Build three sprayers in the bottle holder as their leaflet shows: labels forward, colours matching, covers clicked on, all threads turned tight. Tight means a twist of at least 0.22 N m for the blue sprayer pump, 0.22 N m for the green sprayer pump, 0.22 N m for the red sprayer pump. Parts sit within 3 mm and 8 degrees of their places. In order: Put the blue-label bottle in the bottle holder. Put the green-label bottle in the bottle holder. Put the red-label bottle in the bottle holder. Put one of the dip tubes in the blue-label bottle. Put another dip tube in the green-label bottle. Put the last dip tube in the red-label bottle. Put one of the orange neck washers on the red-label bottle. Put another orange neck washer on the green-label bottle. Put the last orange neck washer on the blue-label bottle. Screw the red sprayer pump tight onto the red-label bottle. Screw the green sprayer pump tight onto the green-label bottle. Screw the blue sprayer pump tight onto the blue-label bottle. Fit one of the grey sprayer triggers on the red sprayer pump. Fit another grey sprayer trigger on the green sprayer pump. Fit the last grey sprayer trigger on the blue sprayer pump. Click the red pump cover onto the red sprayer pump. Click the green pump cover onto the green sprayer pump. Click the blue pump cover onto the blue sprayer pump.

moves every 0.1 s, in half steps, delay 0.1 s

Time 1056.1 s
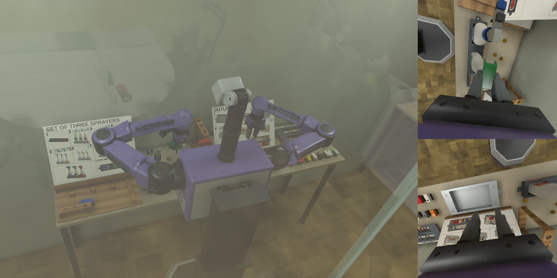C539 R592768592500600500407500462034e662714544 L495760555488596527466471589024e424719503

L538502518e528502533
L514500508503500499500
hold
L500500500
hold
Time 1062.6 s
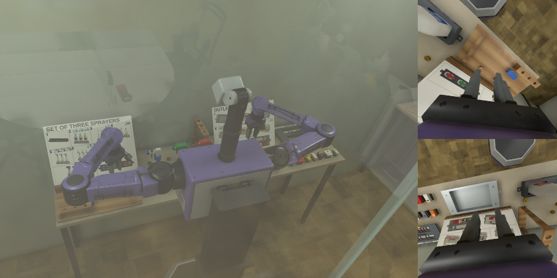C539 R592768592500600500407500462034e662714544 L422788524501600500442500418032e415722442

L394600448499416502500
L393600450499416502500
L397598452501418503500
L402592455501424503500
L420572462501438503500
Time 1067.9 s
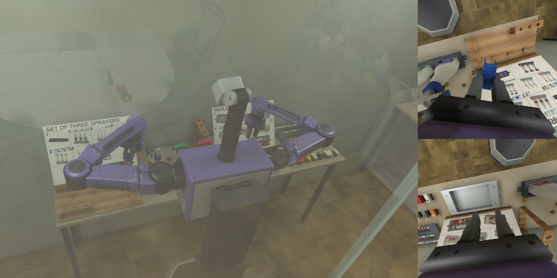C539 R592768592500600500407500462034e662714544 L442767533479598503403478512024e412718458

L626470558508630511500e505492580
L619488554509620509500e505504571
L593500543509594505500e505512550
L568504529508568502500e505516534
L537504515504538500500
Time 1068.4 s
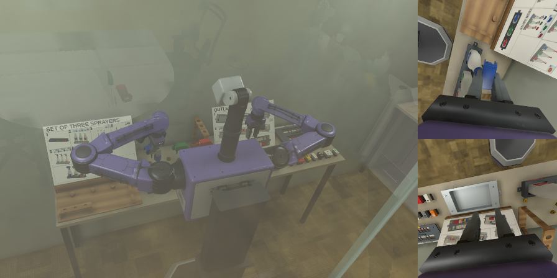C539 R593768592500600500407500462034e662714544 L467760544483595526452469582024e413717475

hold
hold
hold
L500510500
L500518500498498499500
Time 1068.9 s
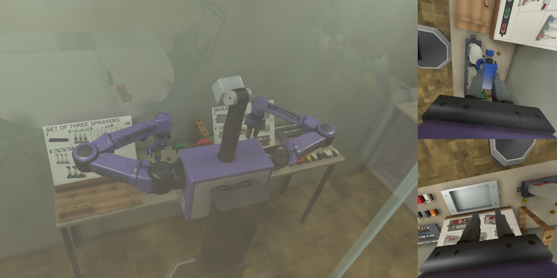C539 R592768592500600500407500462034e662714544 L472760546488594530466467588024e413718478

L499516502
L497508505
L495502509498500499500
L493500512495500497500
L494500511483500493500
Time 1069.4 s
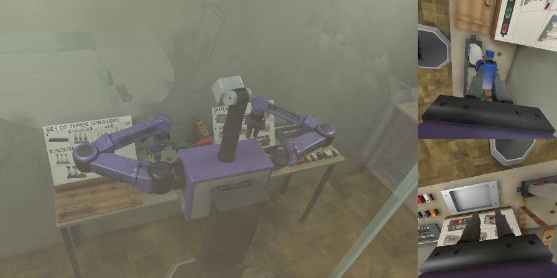C539 R592768592500600500407500462034e662714544 L471763547488595529466469588024e413719478

L496500507470500489500
L500502504463500489500
L500504504461500493500
L501508503465498502500
L502510501471496507500
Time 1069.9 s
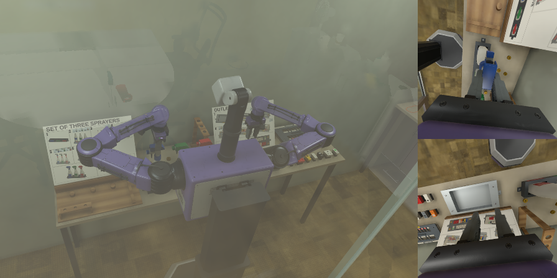C539 R592768592500600500407500462034e662714544 L471763549495600506464492593024e415717484

L502512496483496507500
L499512493
L498510495
L497506496501500498500
hold
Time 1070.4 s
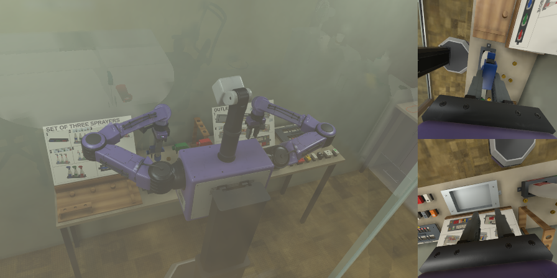C539 R592768592500600500407500462034e662714544 L471766548491600496463500593024e417715490

hold
hold
L499504497502500492500e492518485
L497508496506500485500
L495512497506500485500
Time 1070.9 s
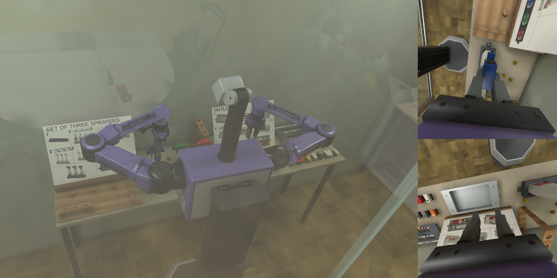C539 R593768592500600500407500462034e662714544 L471766548494600497463501593024e417716489

L496516498505500491500
L500518500
L502518501501500498500
L502518501
L499522497
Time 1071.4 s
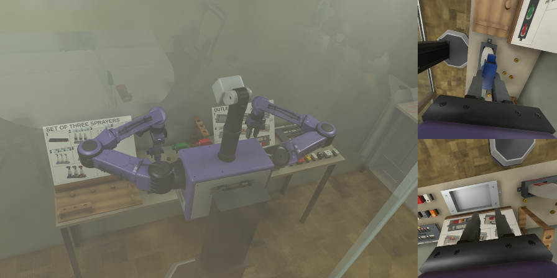C539 R593768592500600500407500462034e662713544 L471768548500600500463500593024e415719485

L498524499
L498522499
hold
hold
hold
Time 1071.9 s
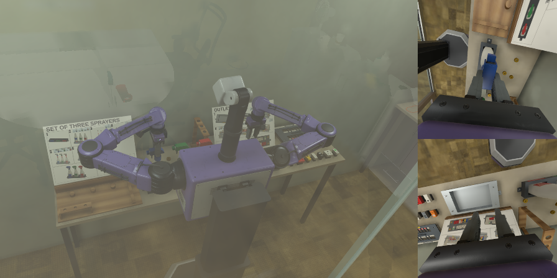C539 R593768591500600500407500462034e662713544 L471769548500600501463499593024e415720485

L498510499
L498500499497500501514
L498498499
hold
L501496498
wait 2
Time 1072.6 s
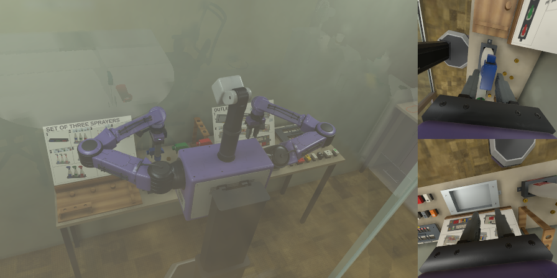C539 R592768592500600500407500462034e662714544 L470769548500600500463500593038e415719485

hold
hold
L500482500
L499462497
L493432492e497476489
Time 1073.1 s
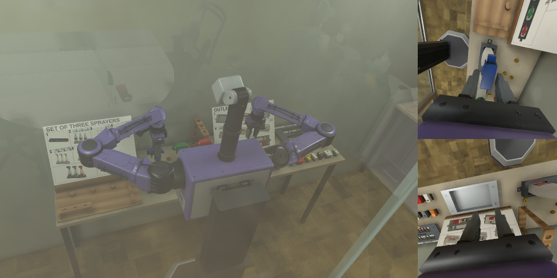C539 R592768592500600500407500462034e662713544 L470768548500600499463500593038e415719485

L483418477
L459430449
L437454419
L424478401
L425488402
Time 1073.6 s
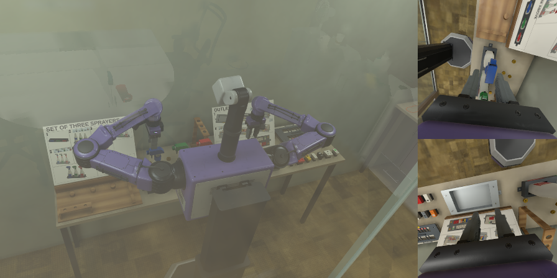C539 R593768592500600500407500462034e662714544 L465754541500600500463500593038e413714476

L439492422498500499500
L458496446
L478498473
L490500488
hold
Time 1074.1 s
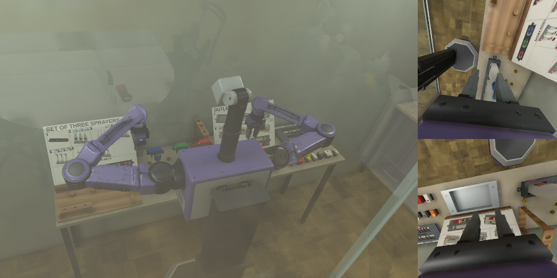C539 R592768592500600500407500462034e662714544 L453752525500600500463500593038e413716454

hold
hold
hold
hold
hold
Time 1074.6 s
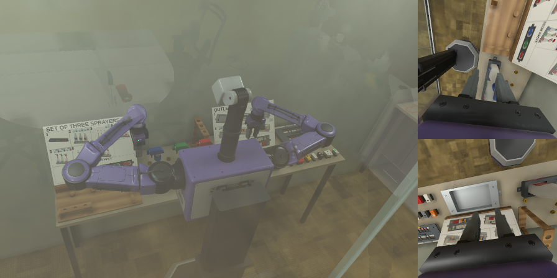C539 R592768592500600500407500462034e662714544 L452752525500600499463501593038e413716454

hold
hold
hold
hold
hold
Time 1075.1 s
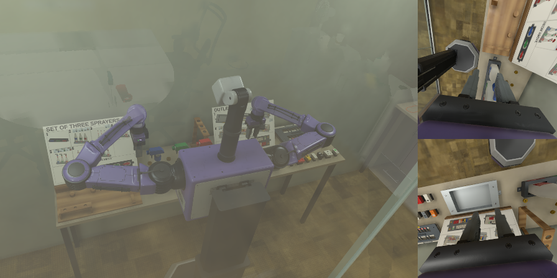C539 R592768592500600500407500462034e662714544 L452752525500600499463501593038e413716454

done
